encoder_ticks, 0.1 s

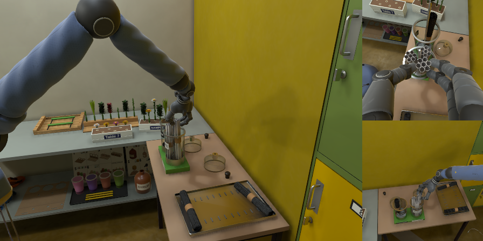R joints -22 137 -19 97 6 37 -169, 775 -636 1050, 41 37 -84, 68 -73 1, 25, tips 0 -25 176, 15 26 178, -15 21 177. Torso joints 623. Base. Camera -382 -1161 1603, 84 37 -39, 39 -92 -2
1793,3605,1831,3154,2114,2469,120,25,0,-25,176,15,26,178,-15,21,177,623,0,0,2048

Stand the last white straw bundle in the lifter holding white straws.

1776,3597,1833,3158,2118,2449,111,11,0,-13,172,15,12,173,-15,16,176,623,0,0,2048
